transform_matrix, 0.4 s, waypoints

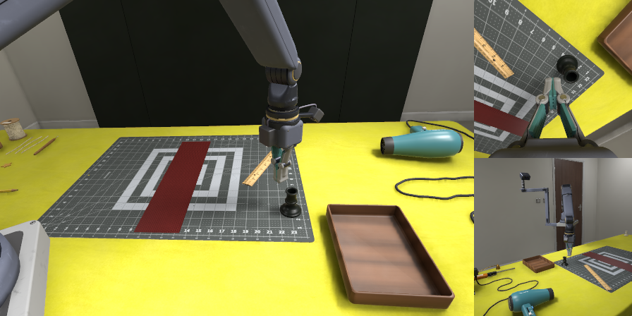R 587 161 848, 0 0 -100, 9 -100 0, 0. Camera 283 -235 1192, 38 77 -51, 88 -48 -6
matrix: 0.996 0.091 0.003 0.587 0.091 -0.996 -0.003 0.161 0.003 0.003 -1.000 0.848; gripper: 0.000

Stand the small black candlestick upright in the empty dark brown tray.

matrix: 0.996 0.091 0.003 0.594 0.091 -0.996 -0.003 0.129 0.003 0.003 -1.000 0.843; gripper: 0.039
